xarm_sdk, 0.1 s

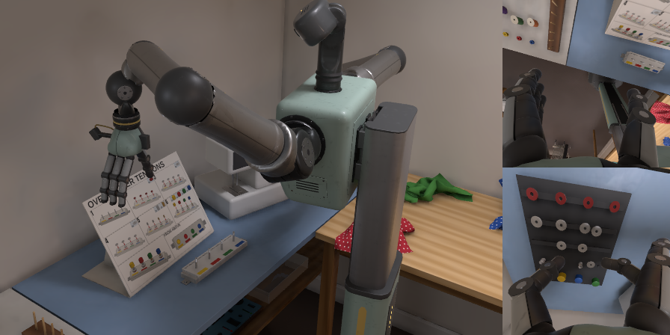R 219 -727 123, 1 0 -100, 0 100 0, 53, tips 0 -43 141, 23 98 133, 0 28 131, -23 99 132. L 409 338 428, 0 0 -100, 0 -100 0, 126, tips 0 76 145, 23 -74 147, 0 -74 147, -23 -74 147. Base. Camera -312 1330 1047, 35 -83 -43, -92 -40 2
right.set_servo_cartesian([218.7, -726.6, 122.7, -179.9, 0.3, 180.0])
right.set_gripper_position(359)
right.move_thumb(0.0, -42.6, 141.4)
right.move_index(23.0, 98.3, 133.0)
right.move_middle(0.0, 28.4, 130.9)
right.move_ring(-23.0, 99.1, 132.2)
left.set_servo_cartesian([409.4, 337.9, 428.2, -179.9, 0.1, 0.0])
left.set_gripper_position(850)
left.move_thumb(0.0, 75.7, 144.9)
left.move_index(23.0, -74.0, 146.6)
left.move_middle(0.0, -74.0, 146.6)
left.move_ring(-23.0, -74.0, 146.6)
base.move(0.0, 0.0, 0.0)

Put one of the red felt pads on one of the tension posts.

right.set_servo_cartesian([211.5, -719.4, 115.0, -179.9, 0.3, 181.9])
right.set_gripper_position(290)
right.move_thumb(0.0, -33.6, 129.8)
right.move_index(23.0, 102.0, 129.7)
right.move_middle(0.0, 24.6, 130.3)
right.move_ring(-23.0, 102.7, 128.7)
left.set_servo_cartesian([409.2, 338.0, 428.3, -180.0, 0.1, 0.0])
base.move(-0.2, 0.0, 0.0)
